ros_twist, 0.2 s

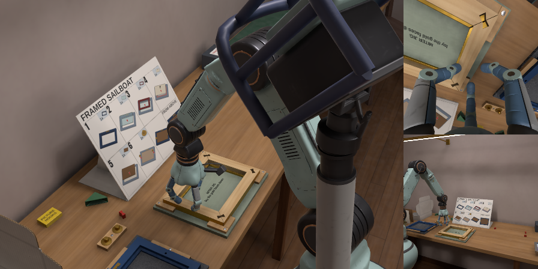R 391 -116 73, 0 -3 -100, 10 99 -3, 43, tips 0 -29 147, 26 15 146, -25 15 147. Base. Camera -110 740 1021, 38 -71 -59, -88 -47 0

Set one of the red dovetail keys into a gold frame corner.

twist: {linear: {x: 0.064, y: 0.039, z: 0.016}, angular: {x: 0.01, y: -0.19, z: -1.16}}
gripper: {position: 0.035}
thumb: {thumb_x: 0.000, thumb_y: 0.027, thumb_z: -0.001}
index: {index_x: -0.020, index_y: -0.010, index_z: -0.001}
middle: {middle_x: 0.023, middle_y: -0.011, middle_z: -0.001}
cmd_vel: {linear: {x: 0.000, y: 0.000}, angular: {z: 0.00}}
